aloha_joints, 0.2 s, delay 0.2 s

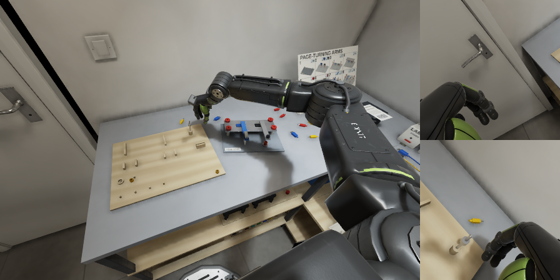R joints 88 42 -96 78 71 -50 33, 636 -224 115, 0 -1 -100, 98 21 0, 26, tips 15 27 124, 23 67 125, 6 67 125, -10 40 66, -21 39 60. L joints 124 84 -91 108 88 -85 25, 427 417 341, 0 -1 -100, -100 -1 0, 33, tips 15 -23 124, 24 -70 125, 6 -71 125, -10 -40 66, -21 -39 60. Torso joints 402. Base. Head -23 46. Camera 97 -30 572, 64 -27 -72, -39 -92 0
[2.159, 1.460, -1.594, 1.879, 1.536, -1.492, 0.432, 0.34, 0.015, -0.023, 0.124, 0.024, -0.070, 0.125, 0.006, -0.071, 0.125, -0.010, -0.040, 0.066, -0.021, -0.039, 0.060, 1.539, 0.731, -1.681, 1.364, 1.234, -0.866, 0.568, 0.27, 0.015, 0.027, 0.124, 0.023, 0.067, 0.125, 0.006, 0.067, 0.125, -0.010, 0.040, 0.066, -0.021, 0.039, 0.060, 0.402, 0.000, 0.000, 0.000, -0.400, 0.798]

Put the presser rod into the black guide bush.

[2.158, 1.461, -1.594, 1.883, 1.536, -1.491, 0.434, 0.35, 0.015, -0.023, 0.124, 0.024, -0.071, 0.126, 0.006, -0.071, 0.125, -0.010, -0.040, 0.066, -0.021, -0.039, 0.060, 1.518, 0.517, -1.684, 1.193, 1.096, -0.940, 0.852, 0.27, 0.015, 0.027, 0.124, 0.023, 0.068, 0.125, 0.006, 0.067, 0.125, -0.010, 0.040, 0.065, -0.021, 0.039, 0.060, 0.403, 0.000, 0.000, 0.000, -0.400, 0.798]
